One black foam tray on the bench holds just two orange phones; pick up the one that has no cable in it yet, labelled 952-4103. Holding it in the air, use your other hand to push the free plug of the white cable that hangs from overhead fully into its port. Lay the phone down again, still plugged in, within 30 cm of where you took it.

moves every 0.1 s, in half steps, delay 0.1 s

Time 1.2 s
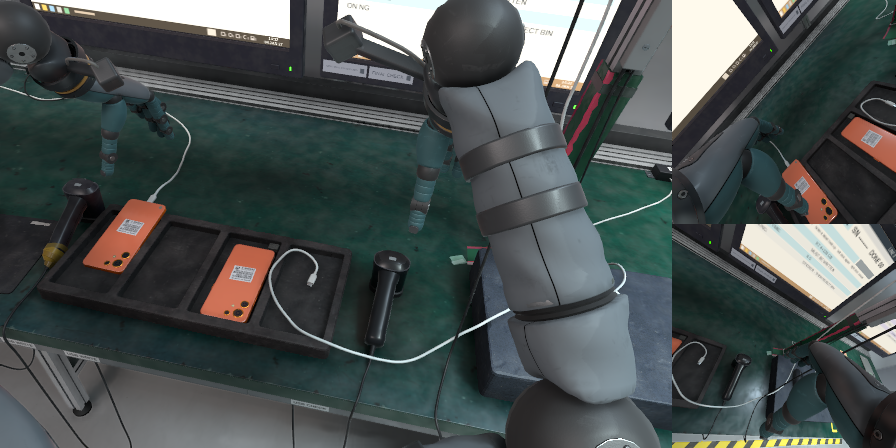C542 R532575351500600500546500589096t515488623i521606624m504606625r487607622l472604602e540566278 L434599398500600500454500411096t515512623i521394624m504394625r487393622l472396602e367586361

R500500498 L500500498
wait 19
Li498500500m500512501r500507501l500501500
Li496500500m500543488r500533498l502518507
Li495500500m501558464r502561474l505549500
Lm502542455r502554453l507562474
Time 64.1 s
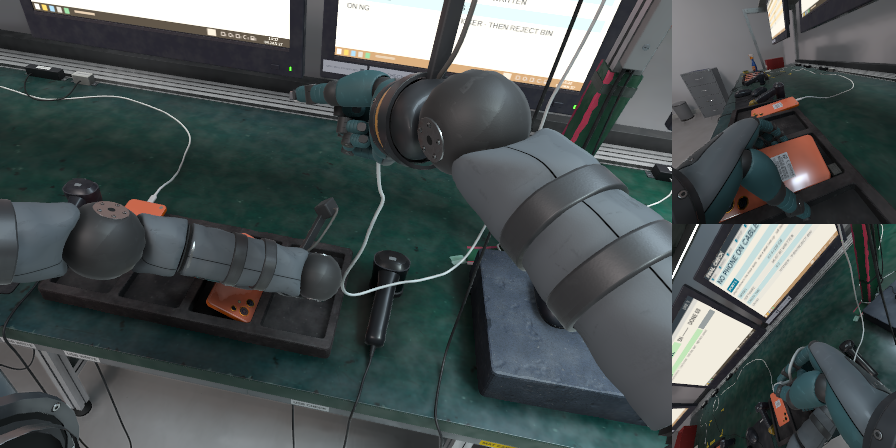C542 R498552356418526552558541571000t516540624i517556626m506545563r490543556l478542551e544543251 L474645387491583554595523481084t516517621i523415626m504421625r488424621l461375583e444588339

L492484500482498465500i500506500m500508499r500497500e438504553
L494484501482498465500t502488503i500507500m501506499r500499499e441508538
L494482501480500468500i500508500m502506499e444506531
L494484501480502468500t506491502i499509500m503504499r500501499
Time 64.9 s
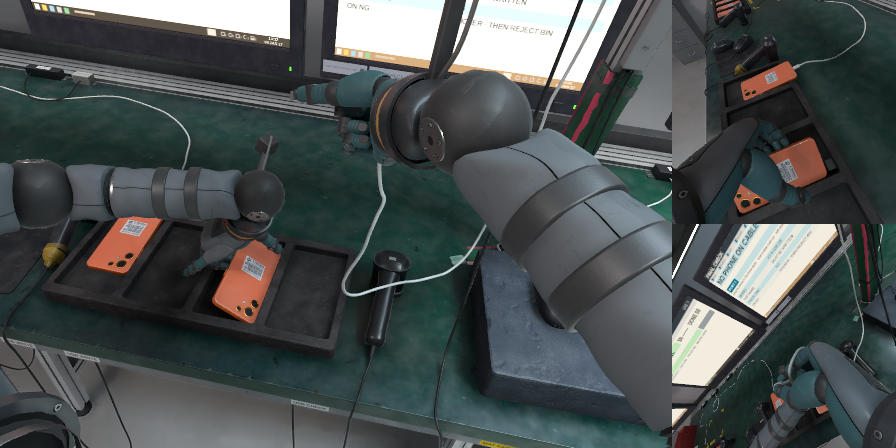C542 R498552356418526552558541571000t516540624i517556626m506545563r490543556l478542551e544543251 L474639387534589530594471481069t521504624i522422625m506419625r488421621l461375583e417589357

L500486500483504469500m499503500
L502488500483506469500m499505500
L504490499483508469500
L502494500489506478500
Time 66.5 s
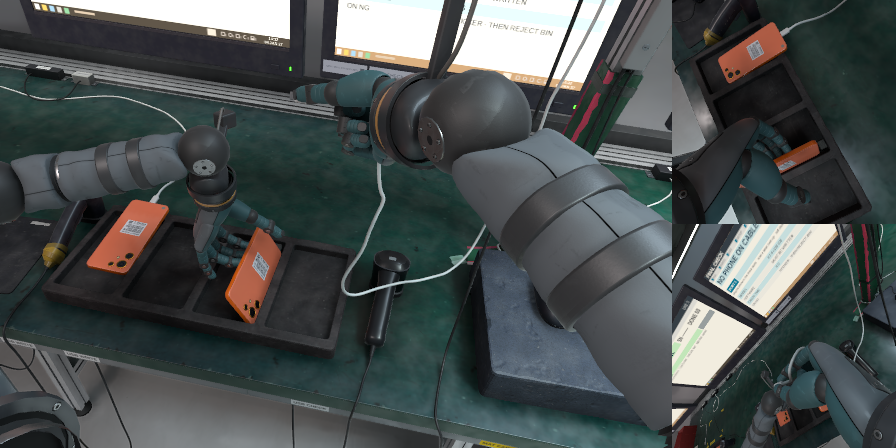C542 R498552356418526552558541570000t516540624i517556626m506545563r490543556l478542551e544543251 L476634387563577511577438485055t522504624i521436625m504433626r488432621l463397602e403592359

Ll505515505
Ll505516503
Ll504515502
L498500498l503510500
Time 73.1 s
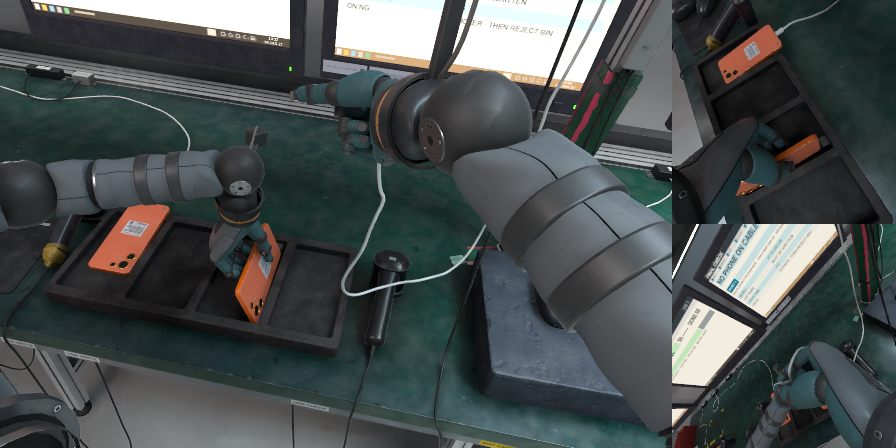C542 R498552356418526552558541570000t516540624i517556626m506545563r490543556l478542551e544543251 L480641386553584510584450481004t517461625i521442626m503442625r488444621l474449606e413591358

L494490499i500496499m501497501r499498502l500498501
L492476500i500492500m500496501r499496503l501496502
L492460500t500478490i500492500m500496501r499497503l501496502
L494446499i499501498m500501499r500501501l502500500
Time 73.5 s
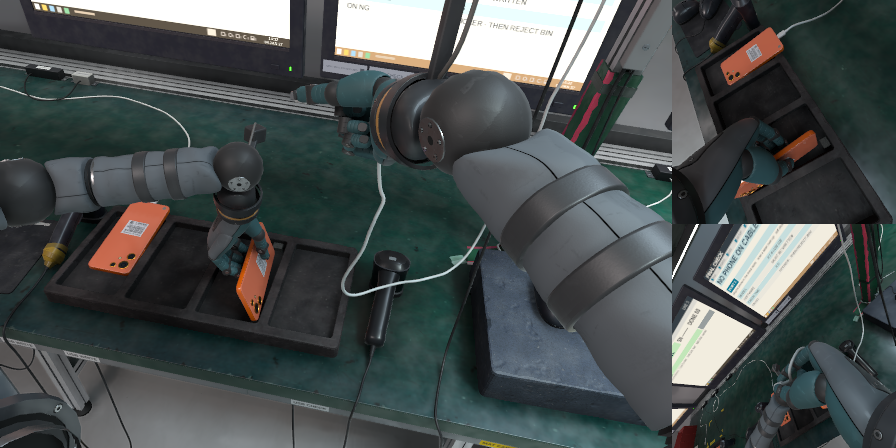C542 R498552356418526552558541570000t516540624i517556626m506545563r490543556l478542551e544543251 L479640386552585510585450482005t517458623i521437626m504439626r487441622l474447607e412590358

L490444500500502500500t498488494i499509497m500506498r500503499l502506497
L486448501500506500500t497491496i500513497m500508498r501503498l502507497
L484454502500512500500
L482460502502518502500
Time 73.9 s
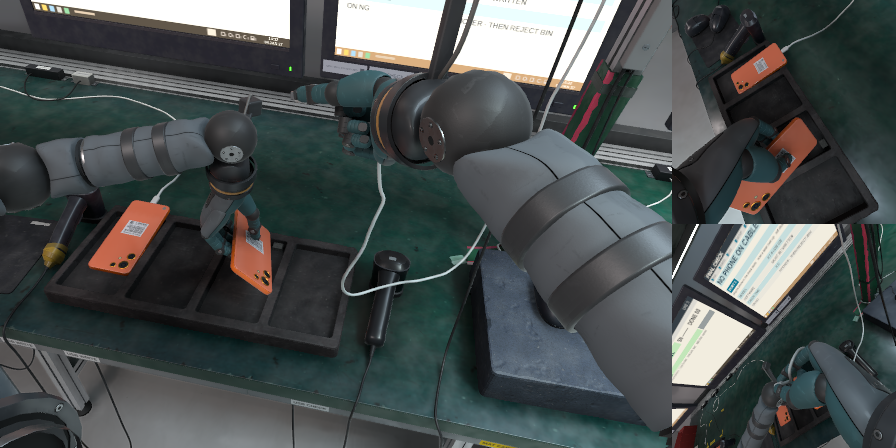C542 R498552356418526552558541571000t516540624i517556626m506545563r490543556l478542551e544543251 L477628386552585509584450481002t518450621i520430626m504437626r487442623l474446607e411586361

L480464501502524502500t500489495l499500500
L480468501502530502500e474478512
L476470503504534501500t499488495
R496502499 L476472503504534501500t498488494i500509498r500501499
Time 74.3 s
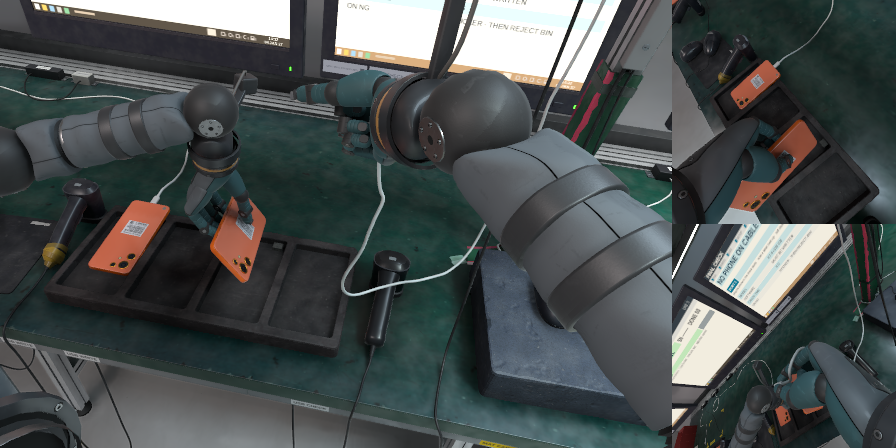C542 R498552356418526552558541571000t516540624i517556626m506545563r490543556l478542551e544543251 L474620386552585501580451465003t518452622i521432626m504438626r488442622l474447607e406582363

R493510504504498499500 L476474501504534501500l501502499
R488520509506496501500 L476474501504536501500t497487494r499502498l502503498
R481534517509494502500 L476474501504536501500
R476548522513494503500 L476474501502536502500
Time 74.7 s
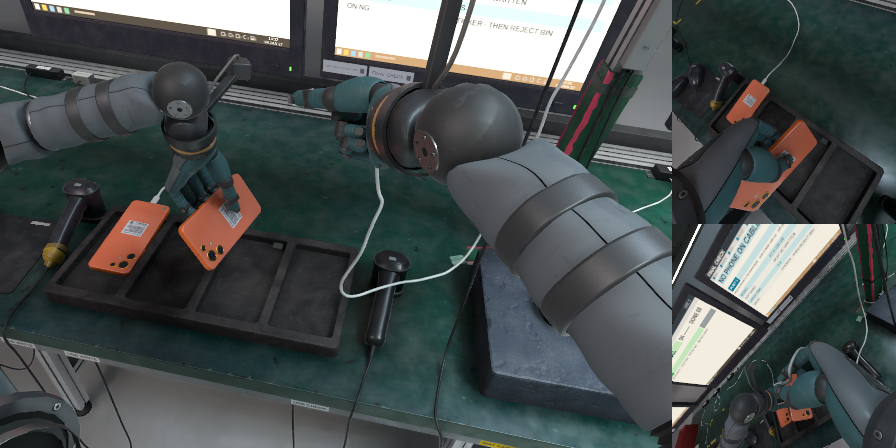C542 R497554357418524551557539572000t516540624i517556626m506545563r490543556l478542551e544544252 L469614387550586490568454443003t518452622i521432626m504437626r487442621l474447607e398579365

R474552522515494505500e503510530 L478474503505536503500
R474552522515492505500 L478474503505536503500
R474552522515492503500 L478474501504536501500
R474552522513492503500 L478474501504536501500
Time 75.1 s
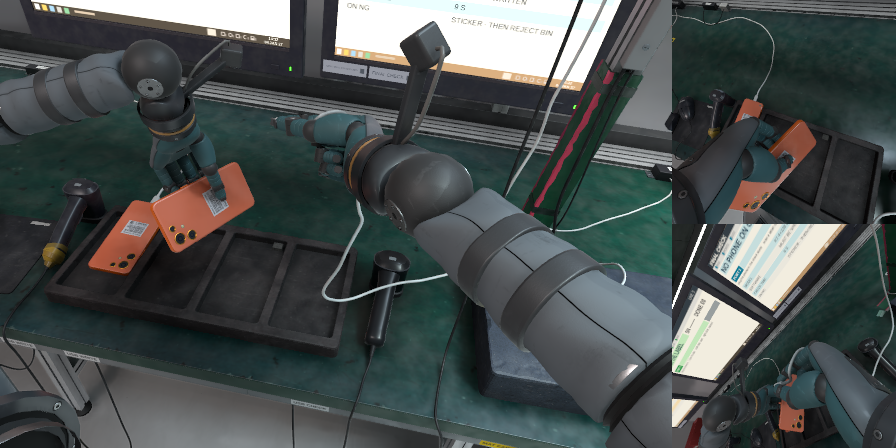C542 R492565363414516549551533579000t516540624i517556626m506545563r490543556l478542551e545547258 L464609387544587480550457425003t518452622i521432626m504438626r486443621l474448606e392576366

R474552522515492503500 L478474501504536501500
R474552522515494503500 L478472501504536501500
R474546520511496504500 L477474499505536503500e475480499
R475540518509496504500 L479474499505536503500
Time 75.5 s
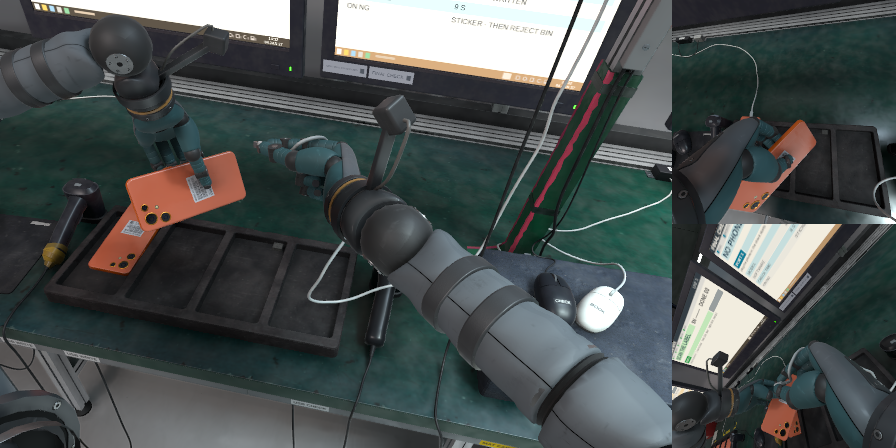C542 R486576368411509545545525586000t516540624i517556626m506545563r490543556l478542551e546562265 L459603388537588471527460412003t518452622i521432626m504438626r486443621l474448606e385573365

R473534516509496502500 L480474501504536501500
R471528515 L480474501504536501500
R470520511502500500500 L477474499504536501500
R472516511 L477472499504536501500
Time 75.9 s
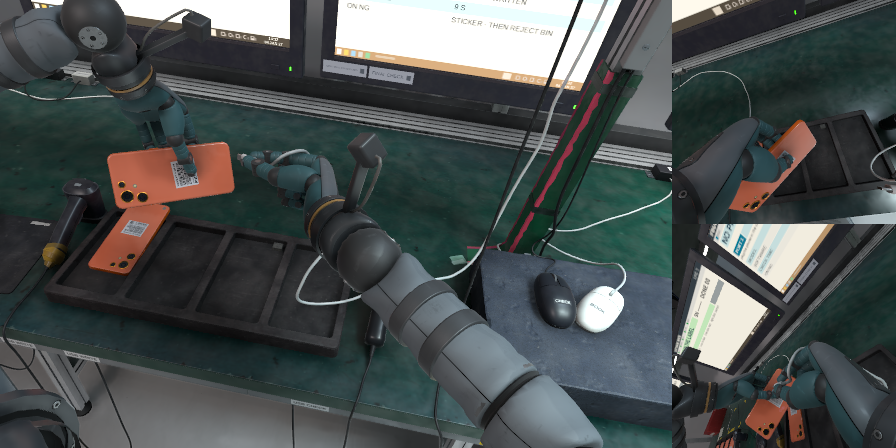C542 R480584372410505542542521588000t516540624i517556626m506545563r490543556l478542551e543575271 L454598388527590466502464407003t518452622i521432626m504438626r486443621l474448606e380569365

R472514511e482542520 L479472499505536503500
R471512509 L481474498505536503500
R471512509 L481474498504536501500
R473510508 L482474500504536501500
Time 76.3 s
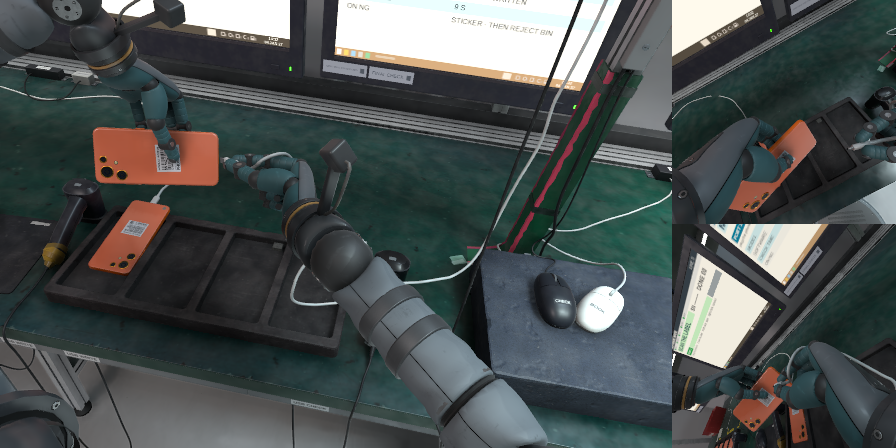C542 R474587375410504542542521588000t516540624i517556626m506545563r490543556l478542551e539584275 L449593388515592463477467409003t518452622i521432626m504438626r486443621l474448606e376567364

R481508504 L484480500502528502500
R488506503e488518509 L487486497502520502500
R494502499e491512506 L493490497502510502500
Re497502503
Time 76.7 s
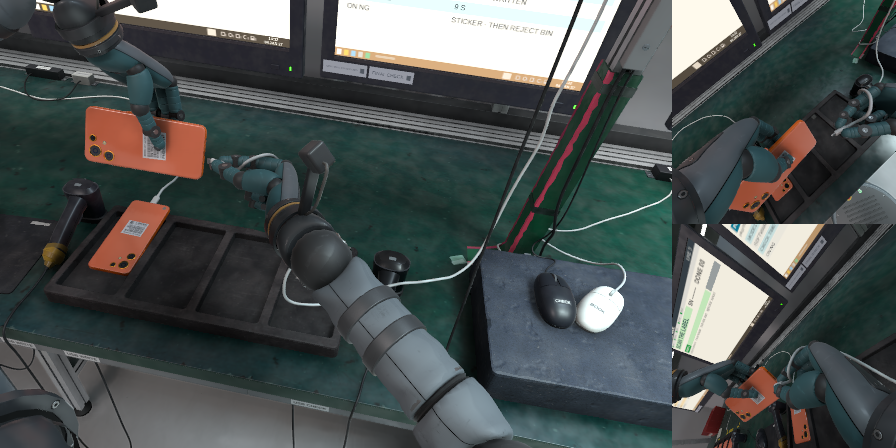C542 R470589377410505543543521588000t516540624i517556626m506545563r490543556l478542551e536589278 L445589388506592463458469415003t518452622i521432626m504438626r486443621l474448606e374565364

R499498496
L501500496
hold
hold
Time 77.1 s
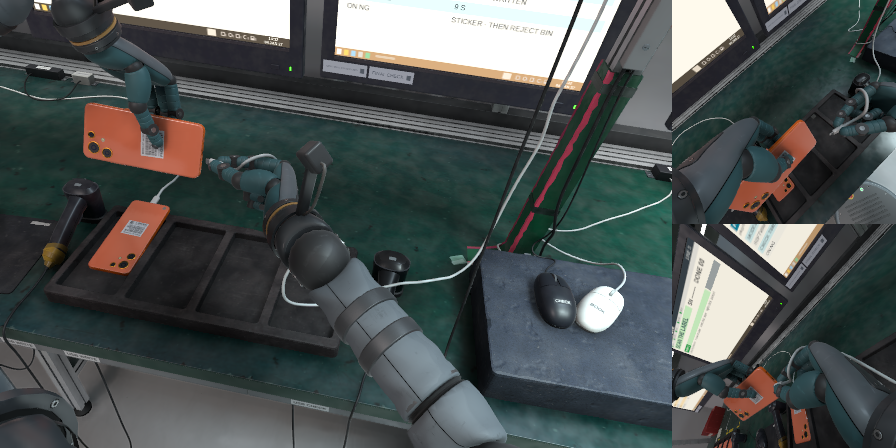C542 R469589377410505543543521588000t516540624i517556626m506545563r490543556l478542551e536589278 L445588388506593463457469415003t518452622i521432626m504438626r486443621l474448606e374565364

R501498496 L501498496
L503498495
hold
R501500496
hold
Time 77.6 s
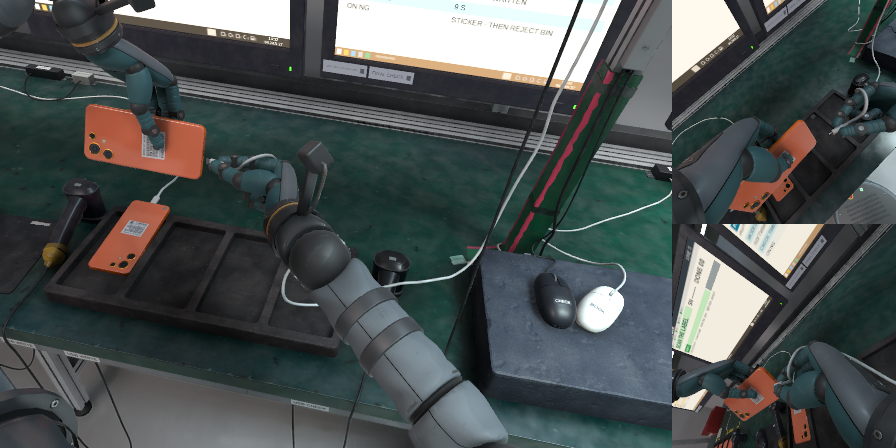C542 R469589377410504543543521588000t516540624i517556626m506545563r490543556l478542551e536589277 L445588388506593463457469415003t518452622i521432626m504438626r486443621l474448606e374565364

hold
Lt500487494i500505499r501499501l500499501
Li501509500r502499502l500499502
Lt499488494r503499503l501499502
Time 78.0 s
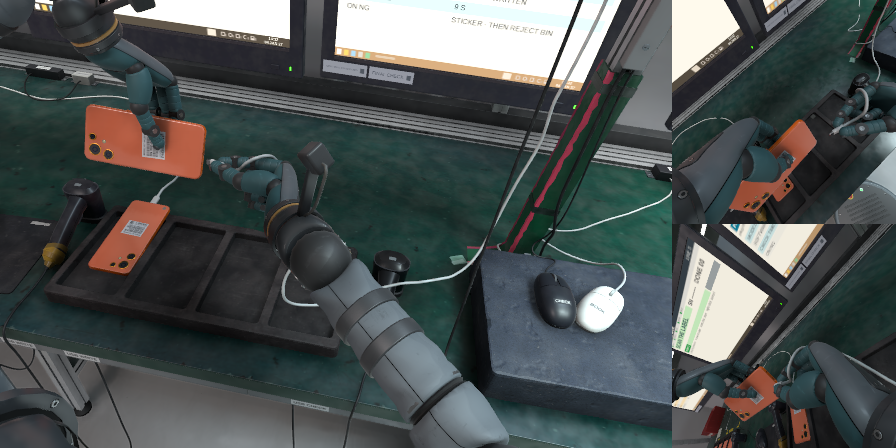C542 R470589377410504543543521588000t516540624i517556626m506545563r490543556l478542551e536589277 L445588388506593463457469415003t518452622i521431626m504438626r487443621l474448607e374565364

Lt498488495r501500501
Lr499502499l502503498
Lt497488494r498502497
Lt496487494r497502497l501503498
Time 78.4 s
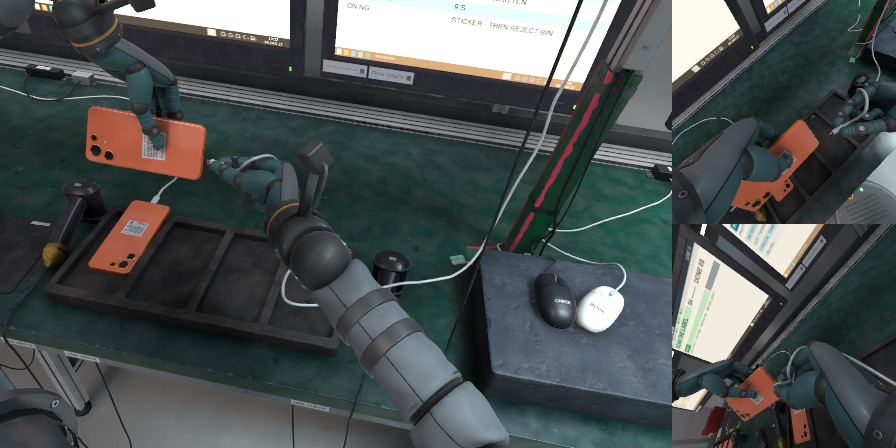C542 R470589377410504543543521588000t516540624i517556626m506545563r490543556l478542551e536589277 L445588388506593463457469415003t518452622i522432628m504437627r488442623l474446609e374565364

hold
hold
L499498496506504499500
L501498494509508496500
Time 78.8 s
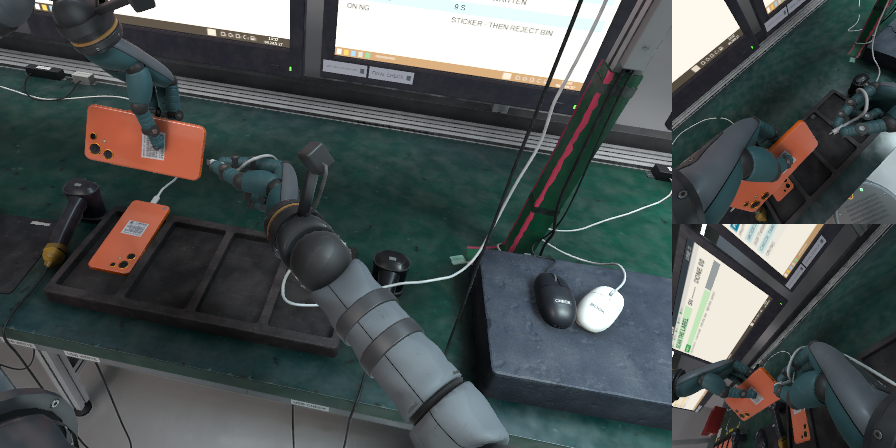C542 R470589377410504543543521588000t516540624i517556626m506545563r490543556l478542551e536589277 L445588388506593463456469415003t518453623i522432628m504438627r485443620l474447607e374565364

L500498492514514491500
L502496489520518487500
L500496490522518489500
L500498490522518489500
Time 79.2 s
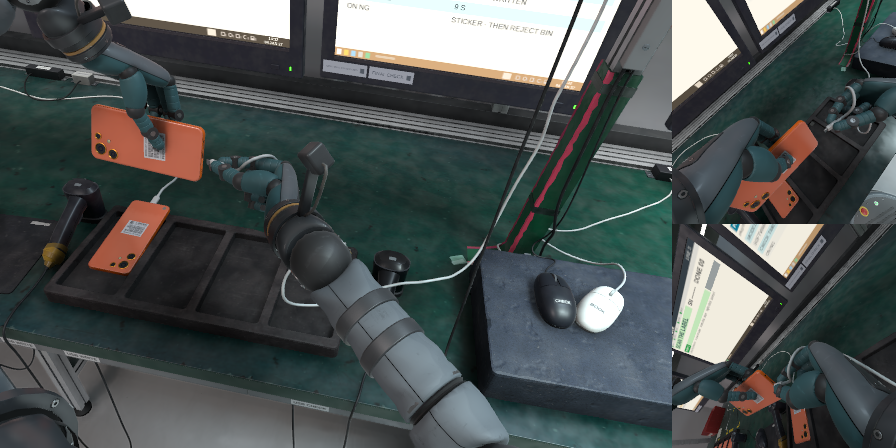C542 R470589377410504543543521588000t516540624i517556626m506545563r490543556l478542551e536589277 L446588387509596474445483418003t518453623i522432628m504438627r485443620l474447607e370566362

L502498489522518487500
L502498489522518487500
L500496492518514490500
L501496494511510493500
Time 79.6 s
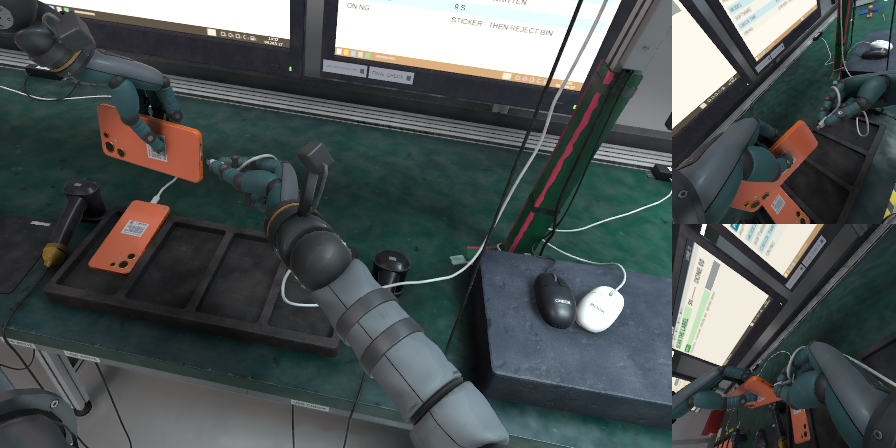C542 R470589377410505543543521588000t516540624i517556626m506545563r490543556l478542551e536589277 L446588386516598489434502425003t518453623i522432628m504438627r485443620l474447607e363568358

L501498496505504497500
hold
hold
R497498497502500500500
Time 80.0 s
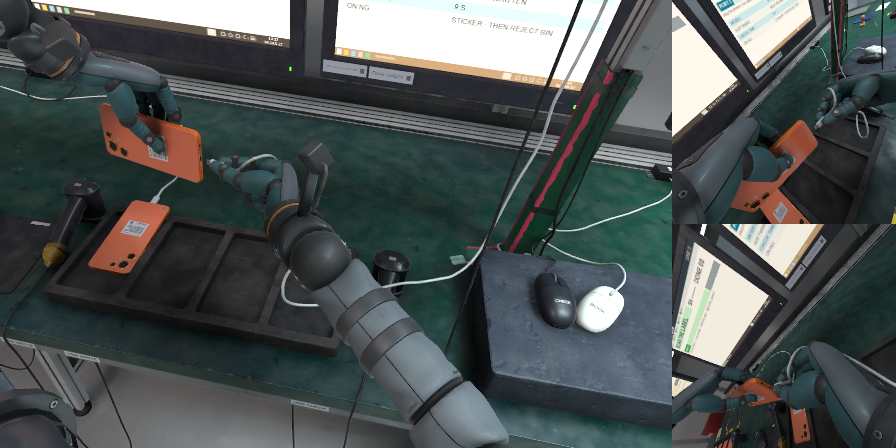C542 R470589377410505543543521588000t516540624i517556626m506545563r490543556l478542551e536589277 L446588386518598492432506427003t518453623i522432628m504438627r485443620l474447607e360569357

R496498499504500501500
R492500500504502501500
R490502500504502499500
R490500500504502499500e484524504
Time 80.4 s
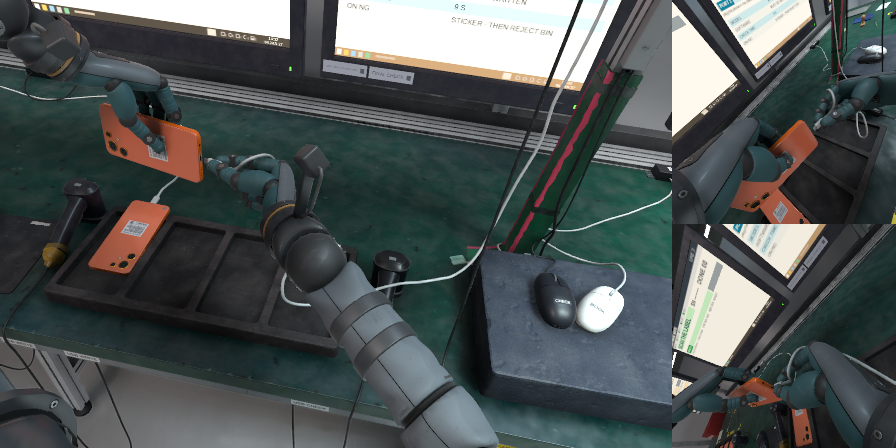C542 R469589377410503543543519588000t516540624i517556626m506545563r490543556l478542551e535591277 L446588386518598492432506427003t518453623i522432628m504438627r485443620l474447607e360569357

R494500499e486522503
R494500499e491514504
R496498499e493508504
R494498499e491508504
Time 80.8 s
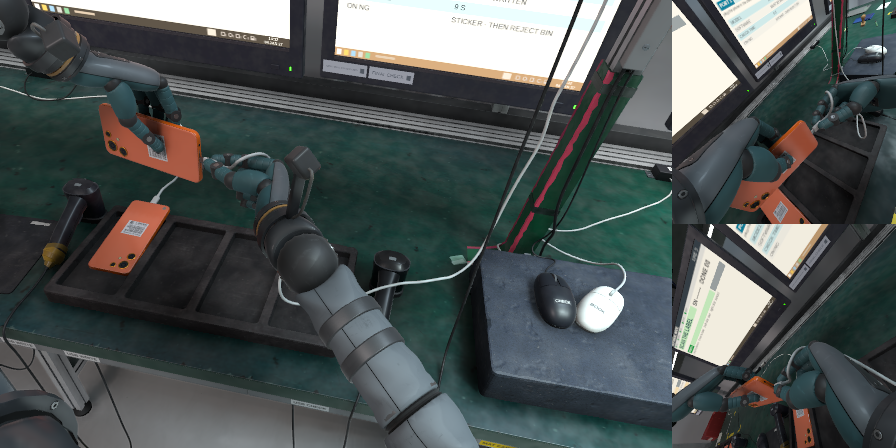C542 R467590378410503544544517588000t516540624i517556626m506545563r490543556l478542551e532596278 L446588386518598492432506427003t518453623i522432628m504438627r485443620l474447607e360569357

R494500499
R496500499
R495500497
hold
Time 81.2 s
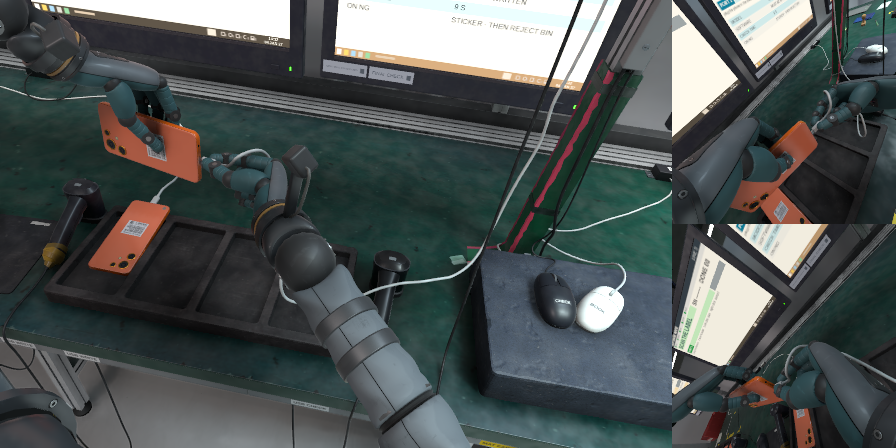C542 R466590378410503544544518588000t516540624i517556626m506545563r490543556l478542551e531597278 L446588386518598492432506427003t517453623i521432627m504438627r485443620l474447607e360569357

hold
hold
R495500497503502503500t502520491i503479491m500500501r500500501l500500501
R493500497503506505500t504534482i506467481r500500502e477532497
R493500495503510505500t506541474i508459472r500500501
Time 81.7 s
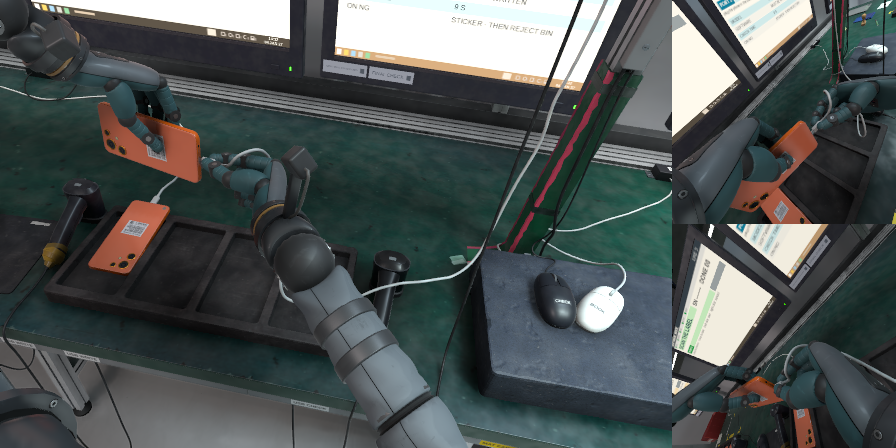C542 R466590378411502545545517588000t516540624i517556626m506545563r490543556l478542551e530598278 L446588386517598492432506427003t517453623i521432627m504438627r485443620l474447607e360569357

R495502495504512507500e454552488
R497502495504512507500m500500499r500500499l501500499
R497502497503510505500t507539476
Rt507538476i509458471l500500499
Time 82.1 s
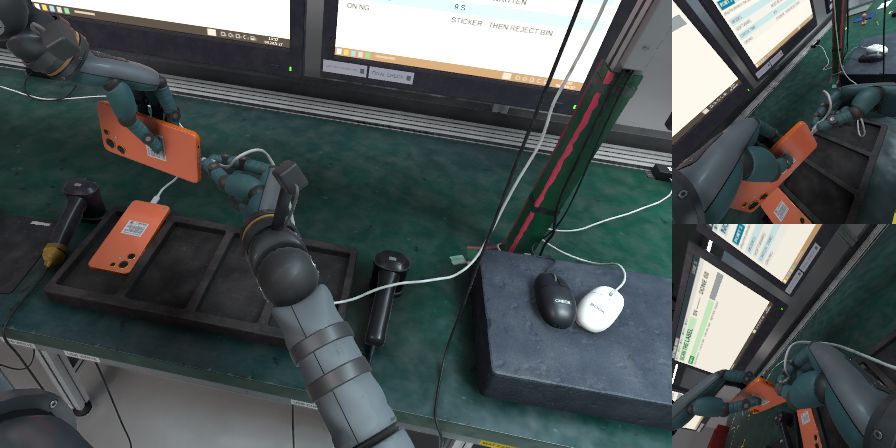C542 R466590378414497551550518585000t515543623i516556626m506545564r490543557l478542552e521608275 L446588386517598492432506427003t517453623i521432628m504438627r485443620l474447607e360569357

hold
hold
R497500497503500505500e487512499
R497502497504500509500e478518495
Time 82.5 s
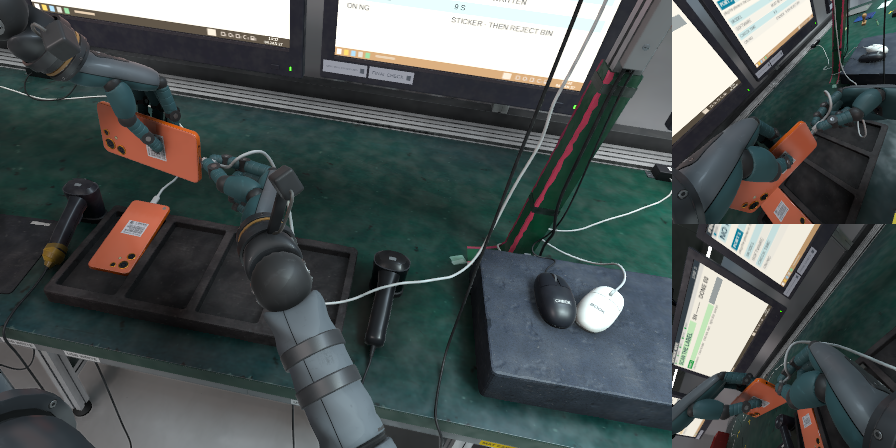C542 R466590378416496554553517583000t515543623i516556625m507545563r490543556l478542551e519610274 L446588386517598492432506427003t517453623i521432628m504438627r485443620l474448607e360569357

R497502497505500511500
R498502498505502511500
hold
hold
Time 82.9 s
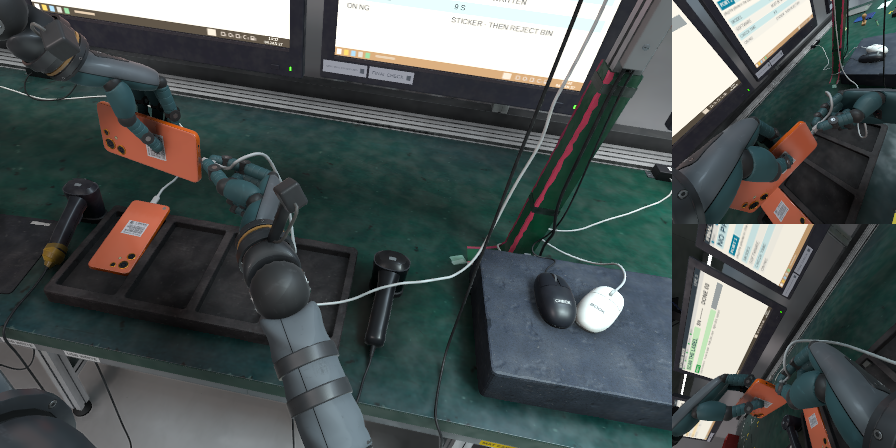C542 R466590378417488555552519583000t515543623i516557625m507545563r490543556l478542551e515614272 L446588386517598492432506427003t517453623i521432628m504438627r485443620l474448607e360569357

hold
hold
hold
R495498497506498499500e493506504
R494500499511498495500
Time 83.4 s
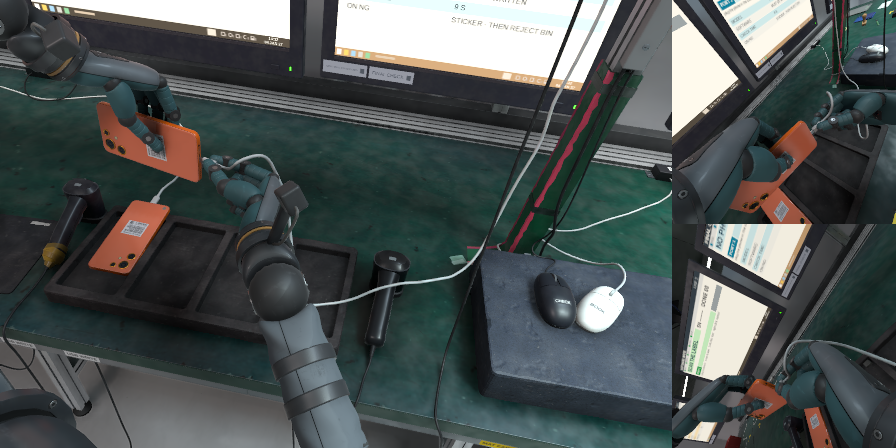C542 R466590378417487555552519583000t515543623i516557625m507545563r490543556l478542551e515614272 L446588386518598492432506427003t517453623i521432628m504438627r485443620l474448607e360569357

R492500500513500495500
R492498500509500496500
R492498500500500500500e485506506
R492498500493500504500e483508506
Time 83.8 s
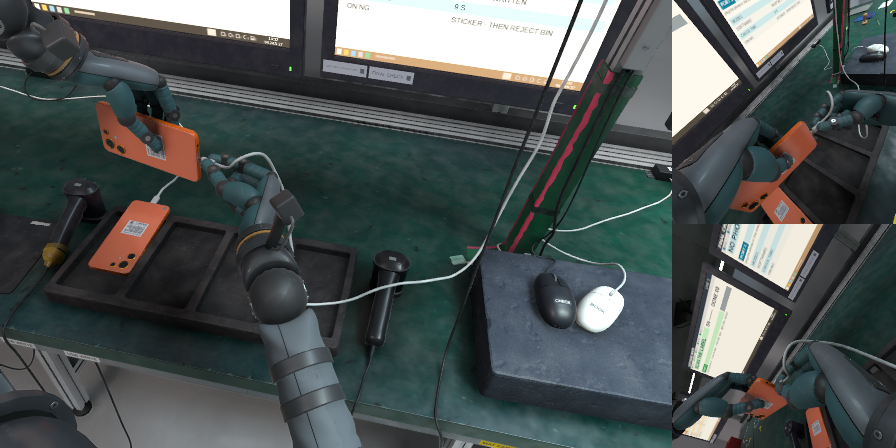C542 R465590379417486554553511584000t515543623i516557625m507545563r490543556l478542551e513616272 L445588386517598492432506427003t517453623i521432628m504438627r485443620l474448607e360569357

R491500498493500504500e489504507
R493500497497498503500e495502505
Re497500507
Rt507537477
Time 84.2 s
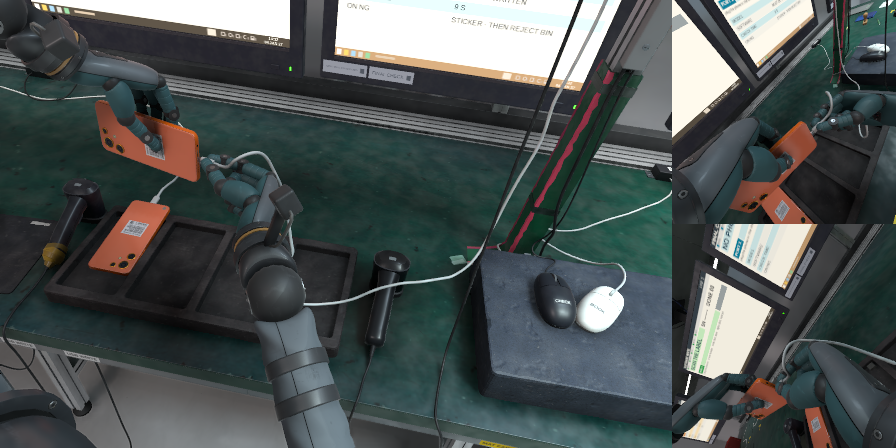C542 R465590379417486554552515584000t515543623i516557625m507545563r490543556l478542551e511617272 L445588386517598492433506426003t517453623i521433627m504438627r485443620l474448607e360569357

Rt507534480i509460474
R497498497t506528485i507465480
R503498495498500500500t505524488i506469484
R507498494498498500500t504522490i505472486e507496503
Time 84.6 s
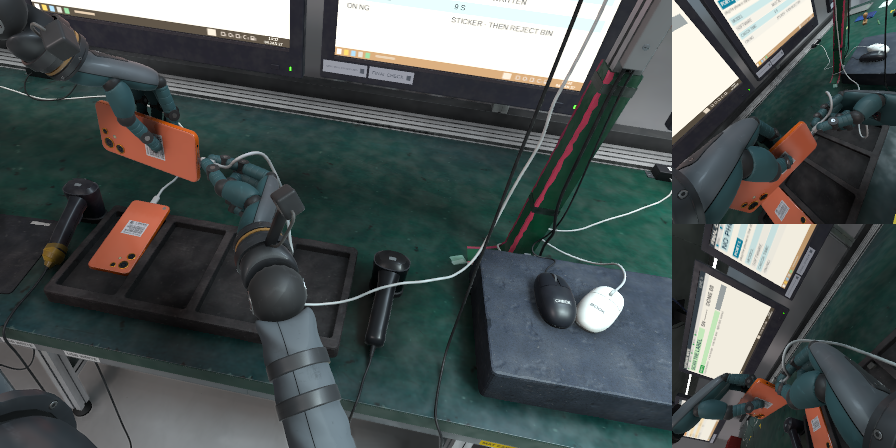C542 R465590379417486554552515584000t515543623i516557625m507545563r490543556l478542551e511617272 L445588386517598492432506426003t517453623i521433627m504438627r485443620l474448607e360569357

R507498494498496500500t504520491i505474488e513492503
R507498496498494498500t503519492i504476489e519486504
Rt504519493i504477490e520484506
R503498497500498500500t504518493i504478490
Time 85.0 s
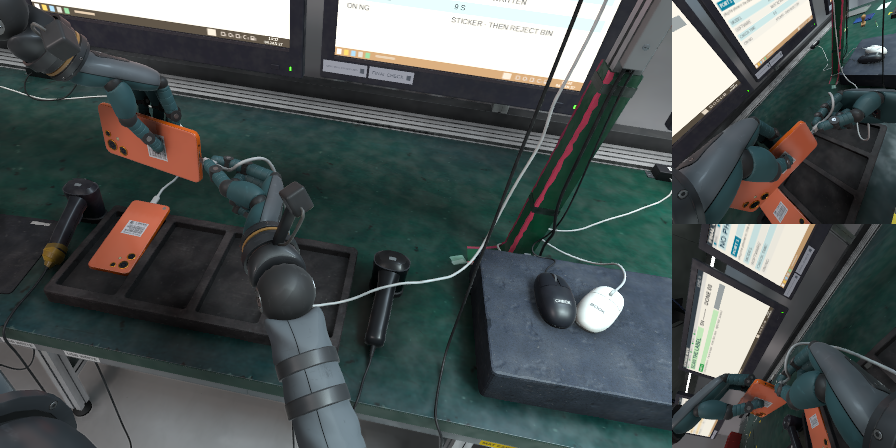C542 R467590378416488552550517585000t515541624i516556625m507545563r490543556l478542551e514615272 L446588386518598492432506427003t517453623i521432628m504438627r485443620l474448607e361569357

R501498496i503479491
Rt502520492i504481492
hold
Rt501519492
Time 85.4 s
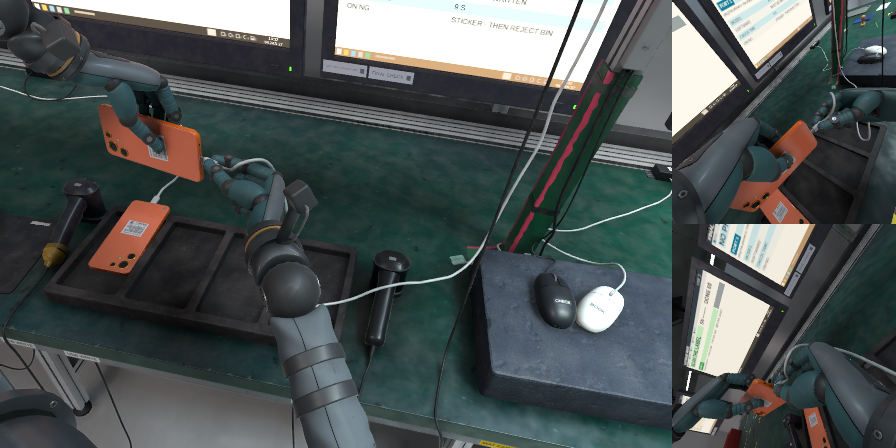C542 R467590378415488551549517585000t516540624i517555626m507545563r490543556l478542551e516614272 L446588386518598492432506427003t517453623i521432628m504438627r485443620l474448607e360569357

hold
R502498498502500498500
R503498497500498492500
R504498499499498486500
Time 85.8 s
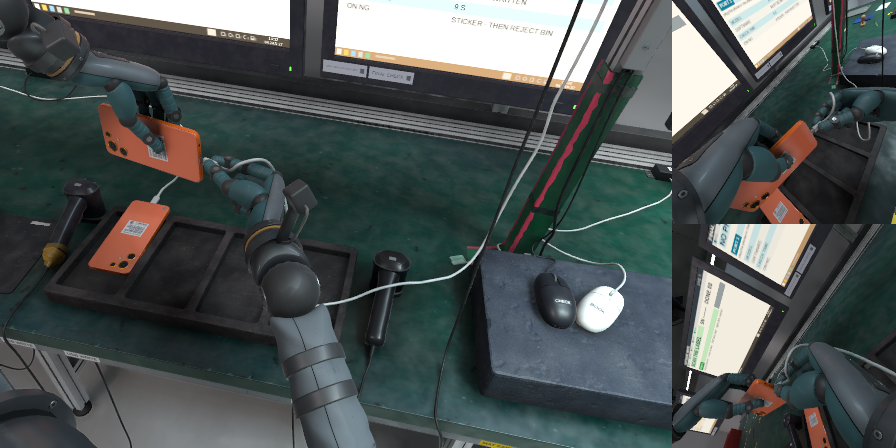C542 R467590378415488551549516586000t515540624i516556625m507545563r490543556l478542551e516614272 L446588386518598492432506427003t517453623i521432628m504438627r485443620l474448607e360569357

R502498500500500490500
R498498498501500496500
R495498497502500500500
R496498499503500503500i503482492
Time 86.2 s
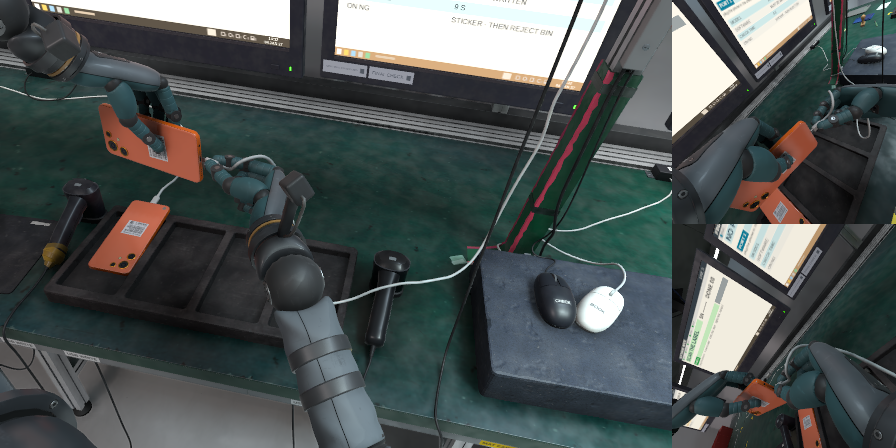C542 R467590378414494551550513586000t515540624i516556625m507545563r490543556l478542551e518612273 L446588386518598492432506427003t517453623i521432628m504438627r485443620l474447607e360569357

R498500498t502518493
hold
hold
hold
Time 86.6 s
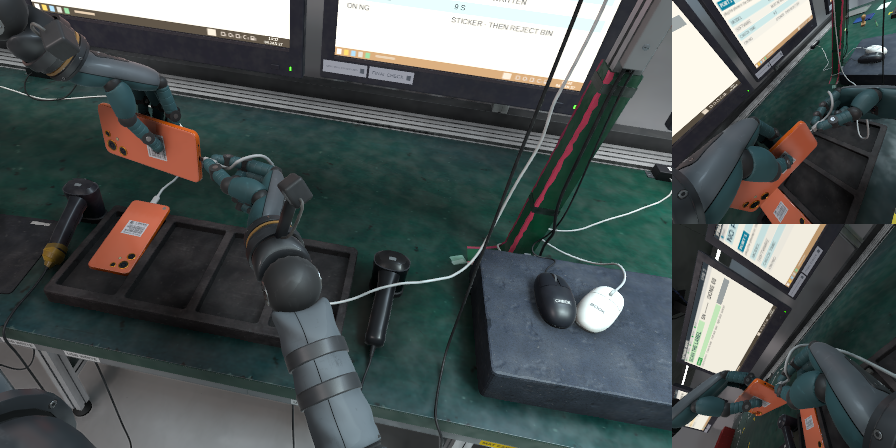C542 R467590378414492551549513586000t515541624i516556625m507545563r490543556l478542551e517612273 L446588386518598492432506427003t517453623i521432628m504438627r485443620l474447607e360569357

R499498496
R499498494502500500500
R499500494
R497500495
R497498495502500500500
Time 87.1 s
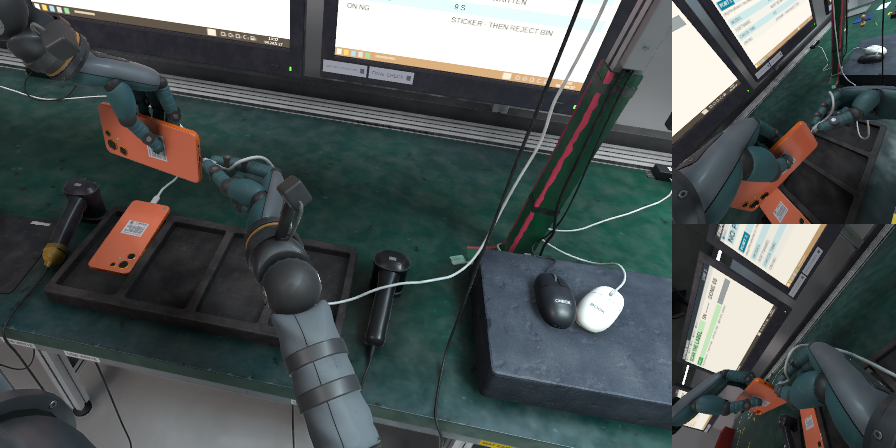C542 R467590378414492551550512586000t515541624i516556625m507545563r490543556l478542551e517613273 L446588386518598492432506427003t517453623i521433628m504438627r485443620l474447607e360569357

hold
hold
hold
R500496500
R500494500
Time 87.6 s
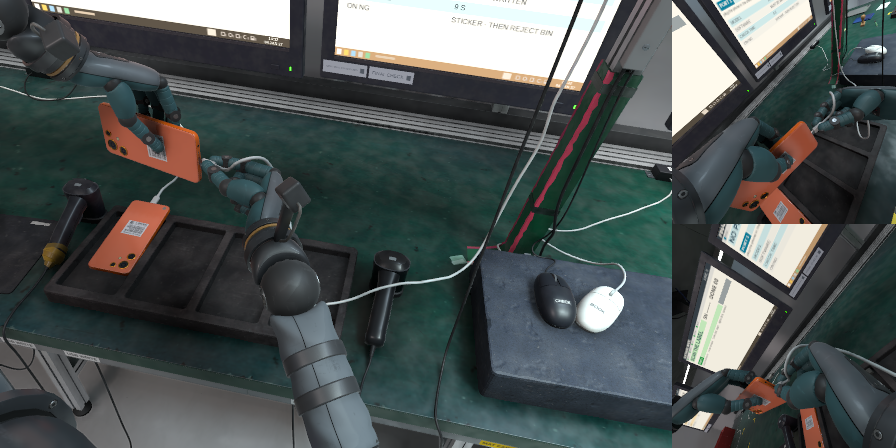C542 R466590378414492551550512586000t515541624i516556625m507545563r490543556l478542551e517613272 L446588386518598492432506427003t517453623i521433628m504438627r485443620l474447607e360569357

R498494498498500500500
R498494498
hold
R500496498
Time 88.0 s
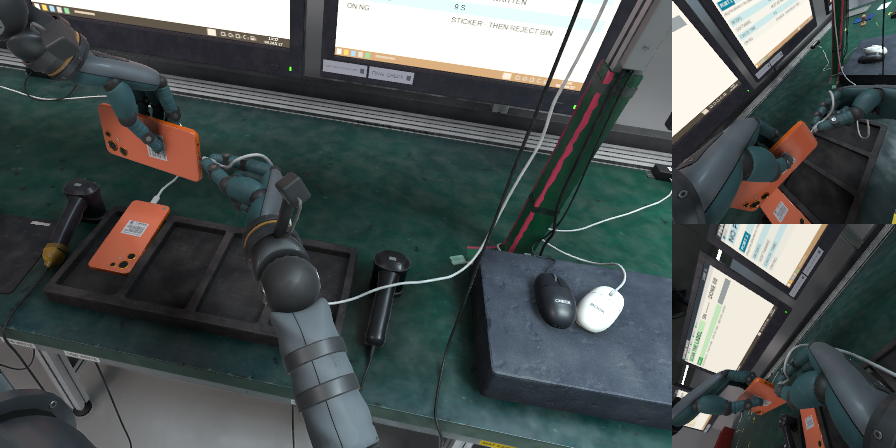C542 R466589378414493551550513586000t515541624i516556625m507545563r490543556l478542551e516613273 L446588386518598492432506427003t517453623i521433628m504438627r485443620l474447607e360569357

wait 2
R499496496498500502500
R499494496497500503500
R500494498497500503500
R500494498497500503500
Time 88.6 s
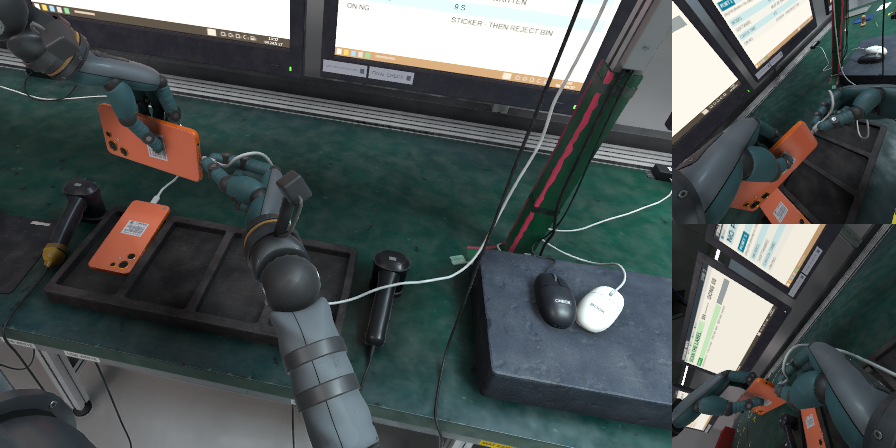C542 R466589378414493551550514586000t515541624i516556625m507545563r490543556l478542551e516613273 L446588386518598492432506427003t517453623i521433628m504438627r485443620l474447607e360569357

hold
hold
hold
R498500498502500498500
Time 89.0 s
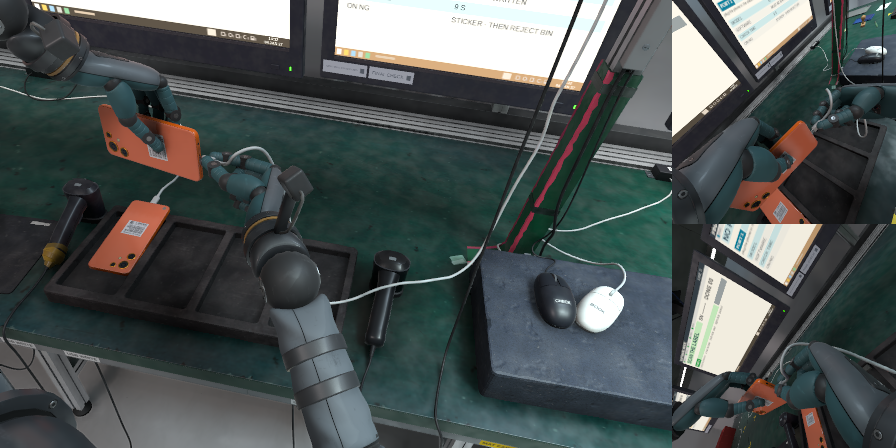C542 R466589378414493551549517585000t515541624i516556625m507545563r490543556l478542551e516613273 L446588386518598492432506427003t517453623i521433628m504438627r485443620l474447607e360569357

R498502498
R498504498501498496500
R498506498501498494500
R500506498500500492500
